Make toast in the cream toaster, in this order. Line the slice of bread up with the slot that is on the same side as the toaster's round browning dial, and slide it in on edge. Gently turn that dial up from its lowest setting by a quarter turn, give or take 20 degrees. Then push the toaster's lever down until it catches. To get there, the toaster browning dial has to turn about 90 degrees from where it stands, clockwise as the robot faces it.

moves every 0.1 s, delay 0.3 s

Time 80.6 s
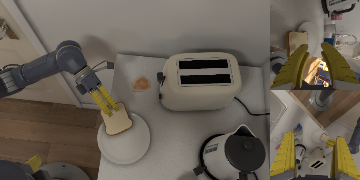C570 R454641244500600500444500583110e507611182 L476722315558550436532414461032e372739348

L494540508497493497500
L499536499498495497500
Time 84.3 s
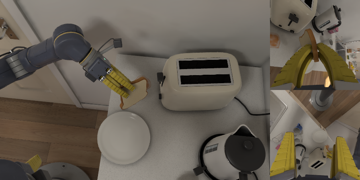C570 R454641244500600500444500583110e507611182 L496693322571557460518429432008e389720358

L534464507518503497500e525443507
L539474508518502497500e523449502
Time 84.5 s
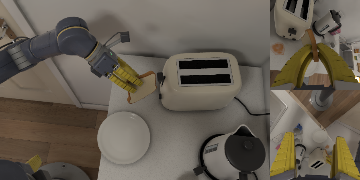C570 R454641244500600500444500583110e507611182 L500686322572560465516437424008e396708361

L543484509518502497500e522454497
L548494509518503497500e523462491
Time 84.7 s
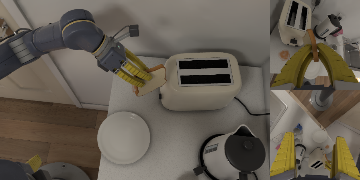C570 R454641244500600500444500583110e507611182 L508675324572563473512449415008e403697363

L551499511518503497500e525468485
L552503510518502497500e525471482
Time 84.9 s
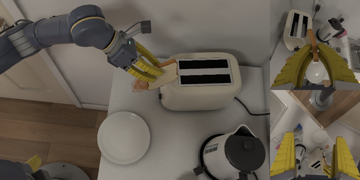C570 R454641244500600500444500583110e507611182 L517670326573565480510461409008e408686363

L550505510517502497500e525475479
L544504509515502497500
